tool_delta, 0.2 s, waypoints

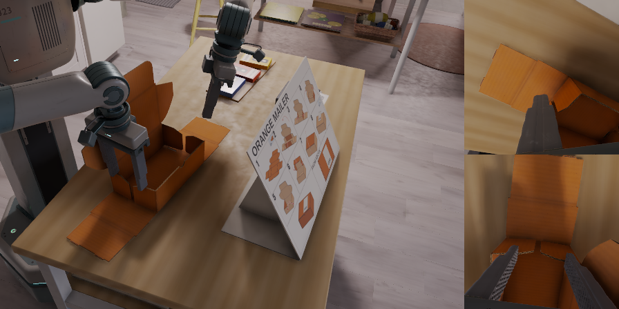R -202 681 668, 3 100 7, -87 0 50, 72. L -29 654 895, -22 97 -9, 17 -6 -98, 0. Base. Camera 768, 4 67 74, 100 -6 0

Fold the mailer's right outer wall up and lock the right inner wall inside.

R502501517501500500501 L539429524512510540500 B500501500
